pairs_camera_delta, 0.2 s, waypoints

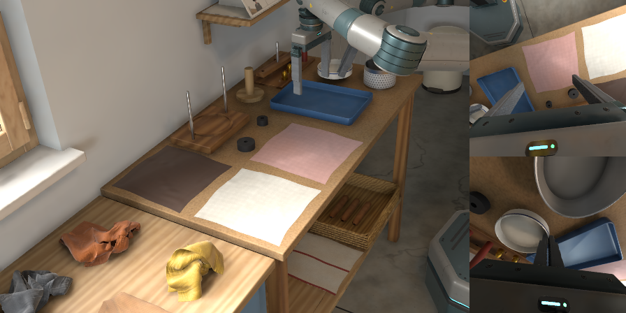R 392 -307 2153, -34 84 42, 22 51 -83, 5. L 227 -222 1726, 8 84 54, -66 45 -60, 128. Base. Camera 990, -7 -84 -54

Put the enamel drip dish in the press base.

R: position x=-2 y=-23 z=-15 rotation rx=+0.5 ry=-0.1 rz=+0.1 grip=-4 | L: position x=+0 y=+0 z=+0 rotation rx=+0.0 ry=+0.0 rz=+0.1
